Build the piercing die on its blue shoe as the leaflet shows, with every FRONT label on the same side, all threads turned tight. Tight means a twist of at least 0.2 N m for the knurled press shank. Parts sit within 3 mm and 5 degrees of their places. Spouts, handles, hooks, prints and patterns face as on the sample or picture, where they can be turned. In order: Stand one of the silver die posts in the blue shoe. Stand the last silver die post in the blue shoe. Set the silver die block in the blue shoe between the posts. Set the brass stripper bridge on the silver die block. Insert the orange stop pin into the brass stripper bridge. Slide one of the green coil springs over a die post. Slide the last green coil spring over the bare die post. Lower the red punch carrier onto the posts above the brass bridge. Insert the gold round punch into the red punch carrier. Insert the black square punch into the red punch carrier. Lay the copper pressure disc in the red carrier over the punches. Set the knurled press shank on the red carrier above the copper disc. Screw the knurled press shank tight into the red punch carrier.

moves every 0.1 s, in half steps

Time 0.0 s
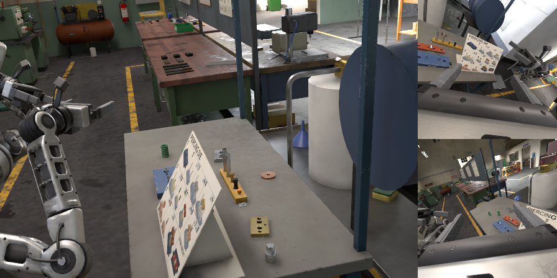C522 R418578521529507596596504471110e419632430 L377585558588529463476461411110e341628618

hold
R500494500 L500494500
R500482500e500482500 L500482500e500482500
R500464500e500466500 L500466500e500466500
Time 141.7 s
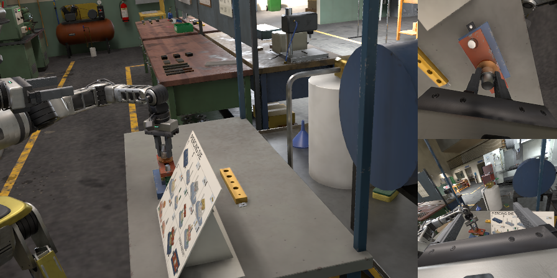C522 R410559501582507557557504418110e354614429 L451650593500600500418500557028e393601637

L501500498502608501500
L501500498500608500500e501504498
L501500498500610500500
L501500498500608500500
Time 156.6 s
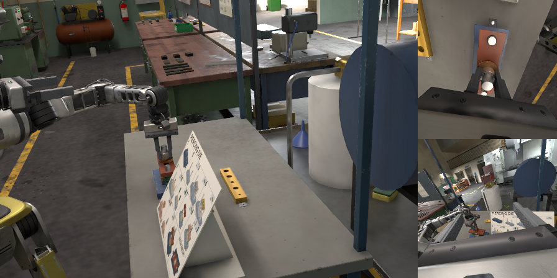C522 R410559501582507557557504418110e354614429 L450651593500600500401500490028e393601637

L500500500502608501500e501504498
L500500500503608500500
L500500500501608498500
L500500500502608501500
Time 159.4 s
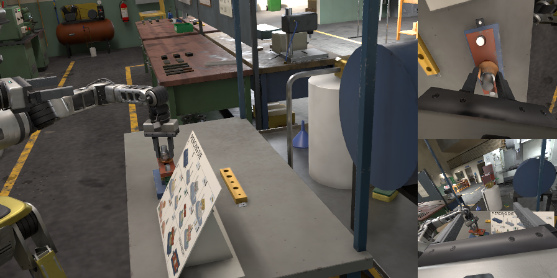C522 R410559501582507557557504418110e354614429 L450651593500600501401500513038e394601637

L500500500500392497500
L500500500501392498500
L500500500500392500500e501504498
L500500500498392499500
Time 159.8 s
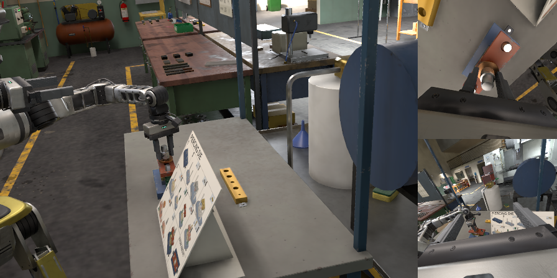C522 R410559501582507557557504418110e354614429 L451651593500600501417501445038e394601637

L500500500498392499500
L500500500500392500500
L500500500500392500500e501504498
L500500500500392500500
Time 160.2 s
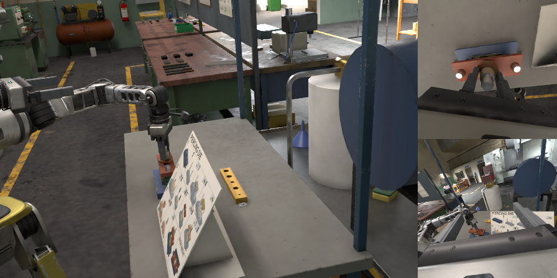C522 R410559501582507557557505418110e354614429 L451651593500600501494501400038e394601637

L500500500501392498500
L500500500501392498500
L500500500498392499500e501502498
L500500500498392499500
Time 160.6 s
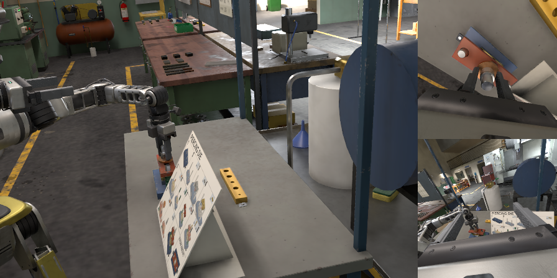C522 R410559501582507557557505418110e354614429 L451651593500600501561501420038e394601637

L500500500500392500500
L500500500500392500500e501504498
L500500500500392500500
L500500500500392500500
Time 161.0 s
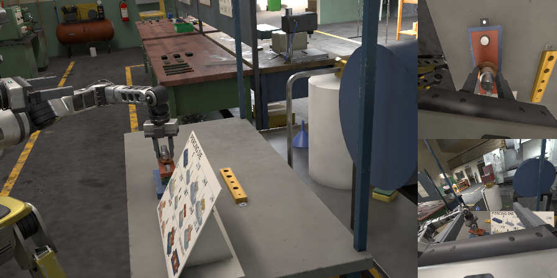C522 R410559501582507557557505418110e354614429 L451651593500600501600500500038e394602637

L500500500500394500500
L500500500501428498500
L500500500500472500500
hold
